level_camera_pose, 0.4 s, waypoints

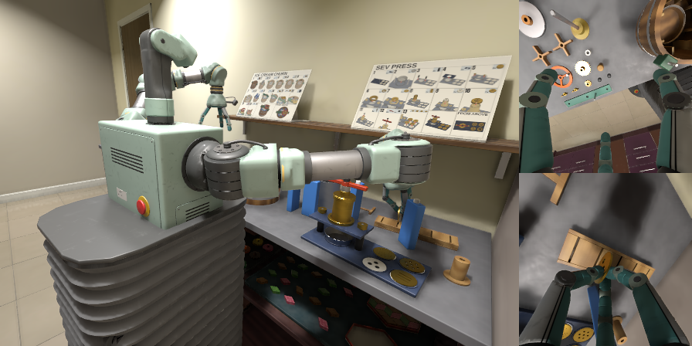R 504 331 752, 31 95 5, 75 -22 -63, 0, tips 0 -11 146, 5 3 146, -6 3 146. L -200 118 1159, 0 100 0, 80 0 -60, 142, tips 0 82 147, 71 -41 147, -71 -41 147. Base. Camera 1213, 1 28 96, 100 -4 0
R626583438531595505575478437000t500500500i500500500m500500500 L450530540500600500580500440142t500500500i500500500m500500500 B500500500

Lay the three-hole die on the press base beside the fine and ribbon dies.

R613566432525595521569498428000t500512494i485491489m515491490
